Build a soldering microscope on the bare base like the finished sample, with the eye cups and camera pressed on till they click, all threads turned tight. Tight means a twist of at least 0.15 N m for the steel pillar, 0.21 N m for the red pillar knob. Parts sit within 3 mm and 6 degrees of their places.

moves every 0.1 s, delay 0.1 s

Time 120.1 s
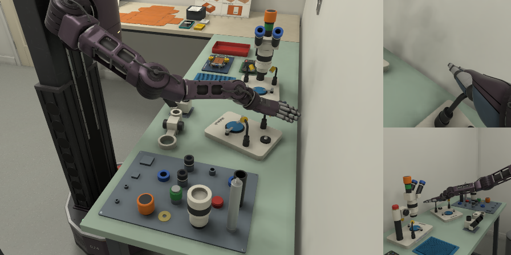C536 R572652467532593519594471480025t547587562i522621581m504629586r486619585l466603572e472604447

R499484503496501499500e500495492
R498484502492500500500
R497490503488499503500
R496496505484498504500
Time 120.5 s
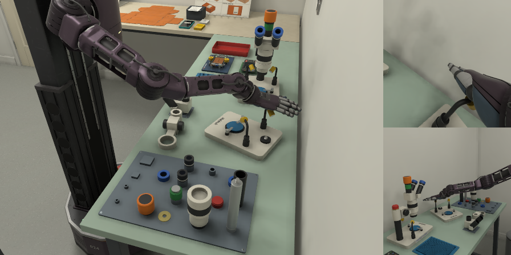C536 R571647468532594514594471481025t547587562i522621581m504629586r486619585l466603572e472602444

R496499507482497505500
R496499507481497505500
R495500507481497505500
R495501507482497505500
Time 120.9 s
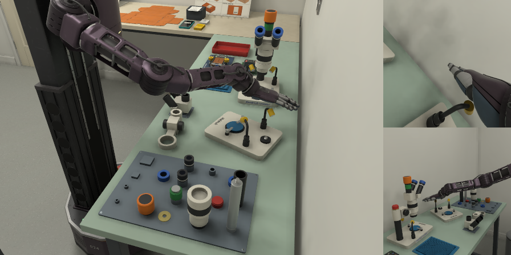C536 R570646469526596491596473491025t547587562i522621581m504629586r486619585l466603572e475600447

R495501507482497505500
R495501507482497505500
R495501506482498505500
R495501506481498505500
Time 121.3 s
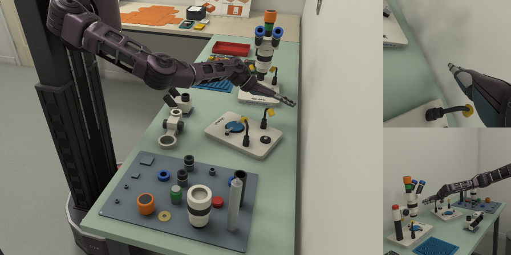C536 R568646471520592467598479502025t547587562i522621581m504629586r486619585l466603572e477598453

R496501507481497505500
R496501507482497506500
R495501506482498506500
R494502506482498505500
